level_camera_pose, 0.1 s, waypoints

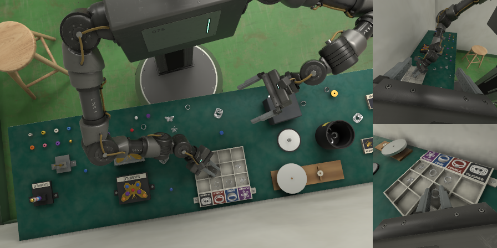R 116 1327 -55, 67 57 -48, -58 0 -81, 21. L 195 989 171, -82 44 -37, -30 22 93, 110. Base. Camera 1354, 0 99 11, 100 0 0
R529832236567557452442500419021 L549747293418544463470522593110 B500500500

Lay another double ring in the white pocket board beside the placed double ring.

R529833236567557452441500419017 B500500501
